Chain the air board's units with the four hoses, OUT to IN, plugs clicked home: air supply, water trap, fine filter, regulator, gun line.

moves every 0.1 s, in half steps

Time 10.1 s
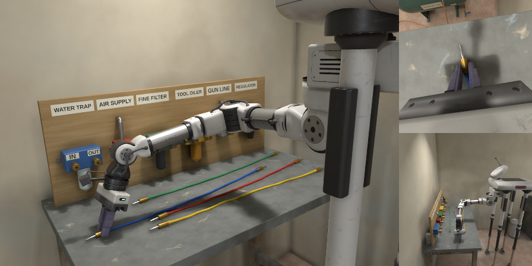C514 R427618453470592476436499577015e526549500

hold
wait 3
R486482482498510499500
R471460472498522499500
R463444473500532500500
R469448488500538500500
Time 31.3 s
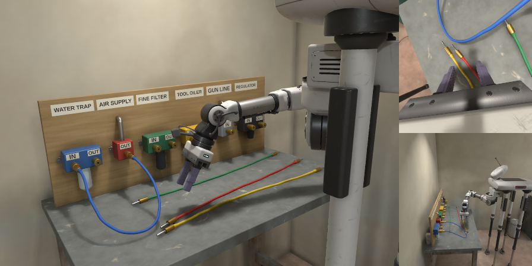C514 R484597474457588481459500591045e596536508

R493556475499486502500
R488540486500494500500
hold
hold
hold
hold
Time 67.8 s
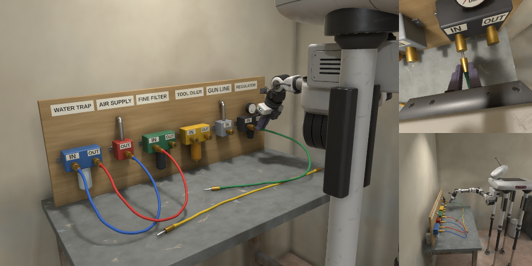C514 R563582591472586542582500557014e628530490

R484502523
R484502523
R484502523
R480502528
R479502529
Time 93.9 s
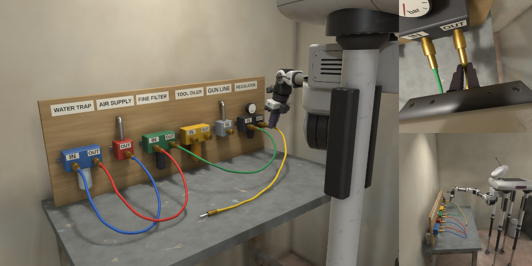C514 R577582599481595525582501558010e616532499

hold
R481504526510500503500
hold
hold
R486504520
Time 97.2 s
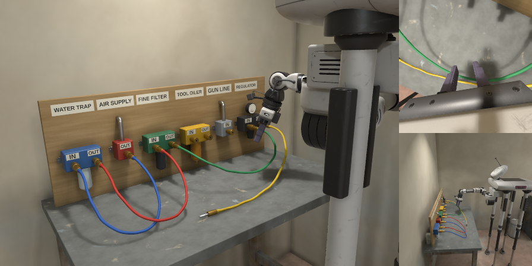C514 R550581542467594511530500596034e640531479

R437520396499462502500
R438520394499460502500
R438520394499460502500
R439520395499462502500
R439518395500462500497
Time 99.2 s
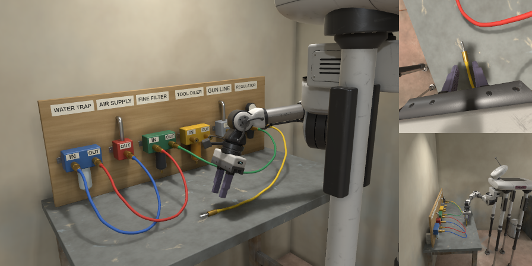C514 R510606478468593483452500588031e618543499

R481568489
R483558490
R487544491
R490532493
R495518497
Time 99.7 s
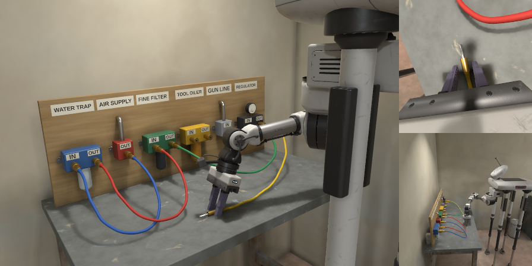C514 R506618476469593483453500588031e612550502

hold
R500500500500500500469
hold
hold
hold
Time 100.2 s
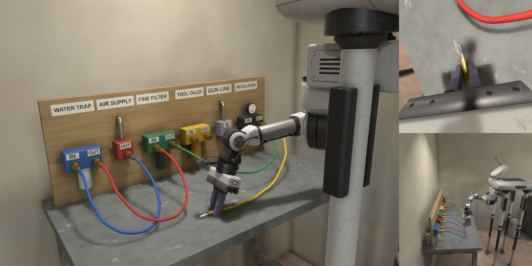C514 R506619476469594483453500588014e612550502

hold
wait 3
R505472503498508499500
R512442511498516499500
R518422523500524500500
R520420534500528500500
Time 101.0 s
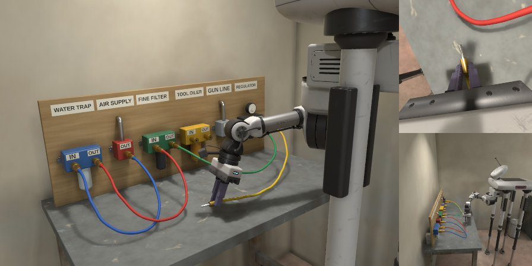C514 R508609478467594486461500592014e615545500

R522424552500532500500
R522430569500534500500
R523436585500536500500e535476476
R523442595500538500500e528476478
R522444599501538498500e522474483
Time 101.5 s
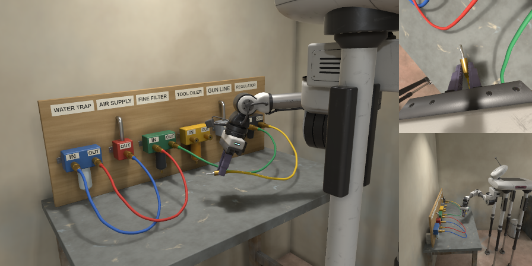C514 R514592495464593496490501600014e625537494

R524446598501538498500e515468486
R524444598501538498500
R525446599500540500500
R526448597500540500500
R528452596503538500500
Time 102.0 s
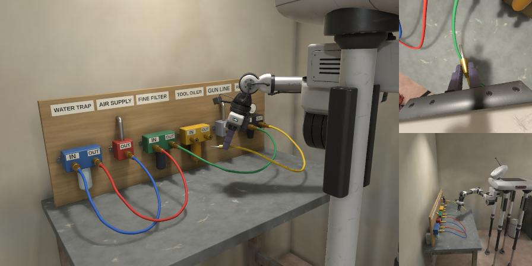C514 R520578520465594508524501597014e627529491

R531462591503538500500
R536474587501538498500
R541490581500540500500
R544502576501538498500
R548514571501538498500
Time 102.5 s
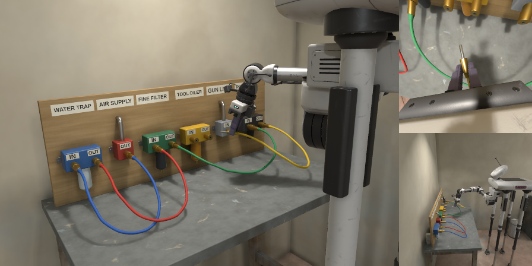C514 R529573541470594519555500584014e627524490

R550522568501538498500
R552528564500540500500
R551530566500538500500
R539530569501532498500
R522528569501526498500
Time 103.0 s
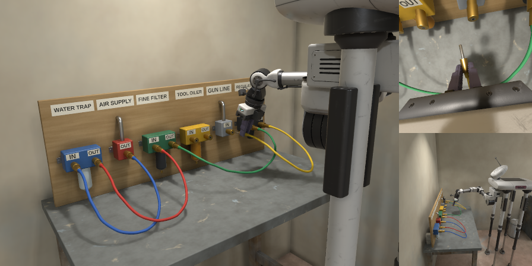C514 R542579558478594527578500562014e628525490

R502522563501516498500
R491516550
R489508529
hold
hold
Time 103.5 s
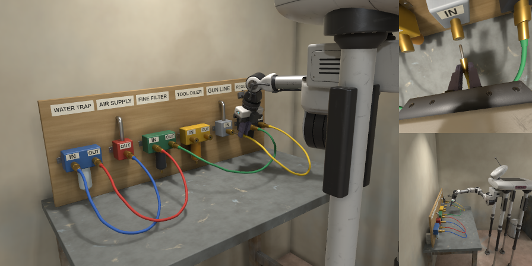C514 R541583568480594529583500556014e622527495

hold
hold
hold
R498496506497500498500
R495494511493502495500
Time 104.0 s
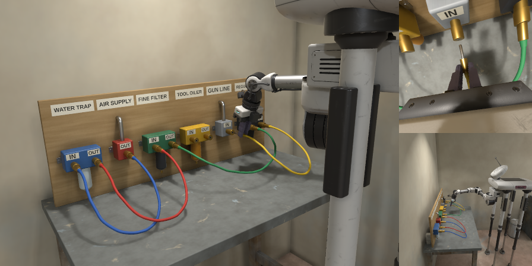C514 R541582569481594528583500556014e622527495

R492496511493502495500
R491500509497500498500
R494500513
R490500515
R487500518
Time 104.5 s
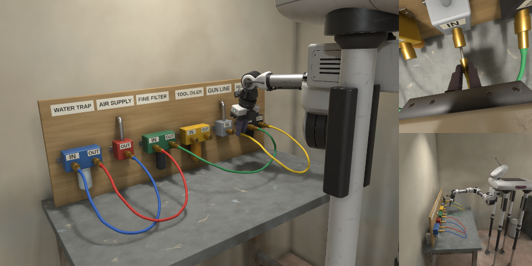C514 R538582572483595526583500556014e617527498

R488500521
R487500522
R484500526
R482500529
R485500524
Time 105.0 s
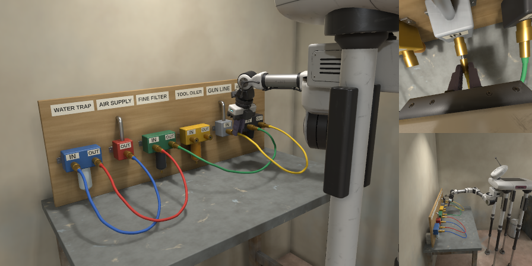C514 R536582576483595525583500556014e613527501

R485498524
R485500524
R485500524
R484500526
hold
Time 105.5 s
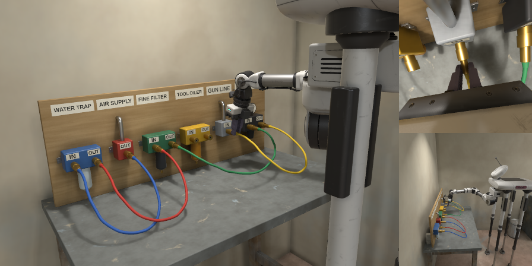C514 R535582577484596523583500556015e609528502

hold
hold
R491498516
R496498509
R499498504
R502498501
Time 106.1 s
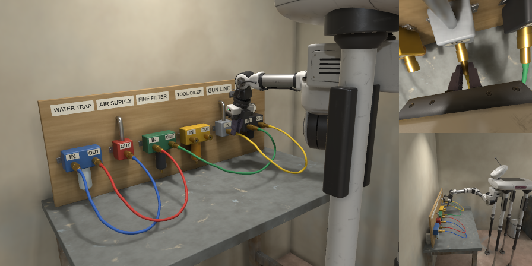C514 R535582577484596525583500556014e610527502

hold
R502496501
hold
hold
R502496501502500501520
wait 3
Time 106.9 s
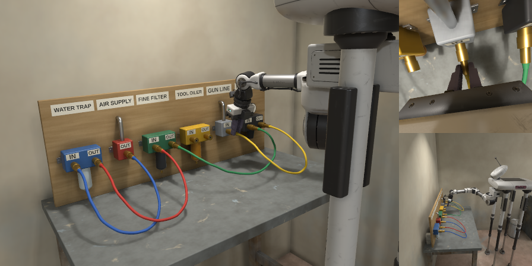C514 R535582578483595525583500556023e611528502

hold
hold
R498502499
hold
hold
hold
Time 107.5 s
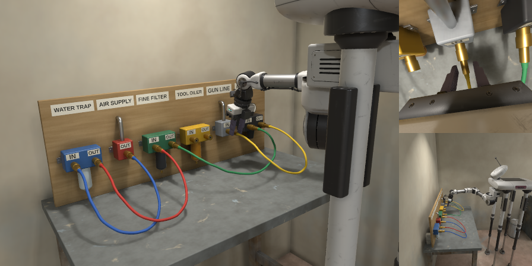C514 R535582577483595526583500556034e611527501

R510472485
R520444465500500500504
R527422445
R527424431500500500510
R524430421
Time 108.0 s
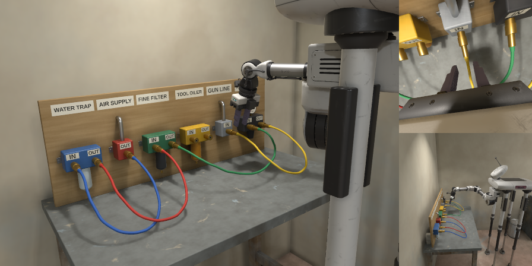C514 R539569568483595526583500556035e619520495

R521434415500500500515
R519436411
R518438412499500502504
R516448426
R512460442
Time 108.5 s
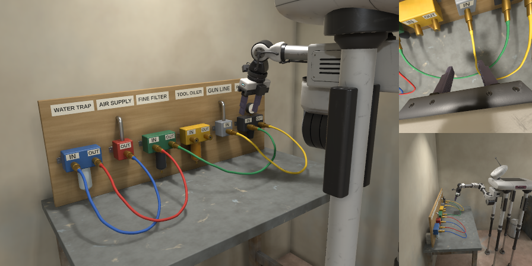C514 R544554547482595527583500556054e630511483

R507478466498500499500
hold
hold
hold
hold
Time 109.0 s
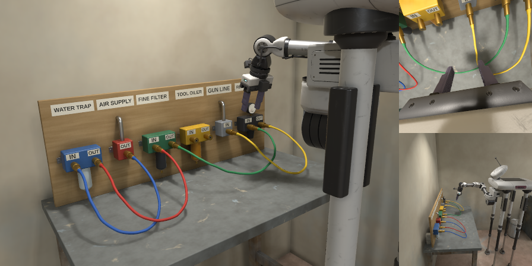C514 R545551543483595527583499556054e631509481

hold
hold
hold
hold
hold
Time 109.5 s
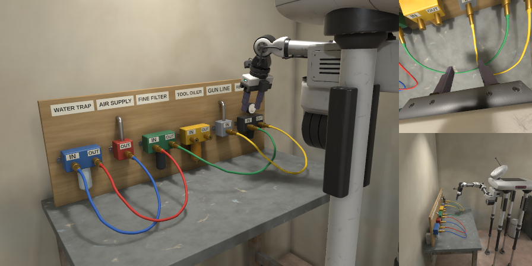C514 R545551543483595526583499556054e631509481

hold
hold
hold
hold
hold
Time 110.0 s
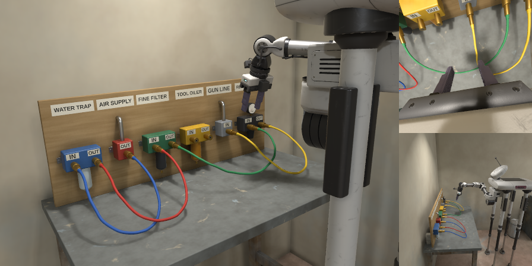C514 R545551543483595526583499556054e631509481

done
